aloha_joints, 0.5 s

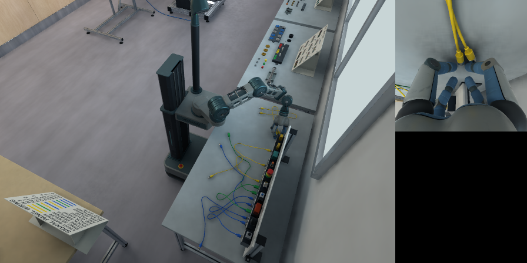R joints 29 -72 62 68 54 56 33, 613 67 27, 11 -52 -85, 81 -45 37, 32, tips 0 -25 157, 25 0 157, 0 25 158, -26 0 157. Torso joints 582. Base. Camera 506 -1027 1385, -25 54 -81, 91 41 -1
[0.500, -1.265, 1.081, 1.184, 0.935, 0.984, 0.581, 0.20, 0.000, -0.025, 0.157, 0.025, 0.000, 0.157, 0.000, 0.025, 0.158, -0.026, 0.000, 0.157, 0.582, 0.000, 0.000, 0.000]

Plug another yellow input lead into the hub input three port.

[0.480, -1.292, 1.081, 1.192, 0.960, 1.039, 0.661, 0.20, 0.000, -0.025, 0.157, 0.026, 0.000, 0.157, 0.000, 0.025, 0.157, -0.025, 0.000, 0.157, 0.582, 0.000, 0.000, 0.000]
